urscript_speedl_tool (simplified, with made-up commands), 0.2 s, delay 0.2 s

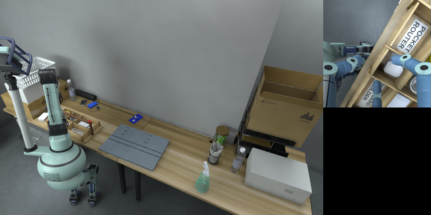R -850 1196 1356, -17 98 -6, 42 13 90, 60, tips 0 -38 147, 33 19 147, -33 19 147. Base. Camera 1329, 2 60 80, 100 -4 0

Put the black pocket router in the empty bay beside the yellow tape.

speedl(in_tool([0.003, -0.003, -0.022, 0.00, 0.00, 0.00]), a=5)
rq_move(140)
set_thumb([0.000, -0.028, 0.000])
set_index([0.019, 0.016, 0.001])
set_middle([-0.026, 0.015, 0.000])
set_base([0.000, 0.000, 0.00])
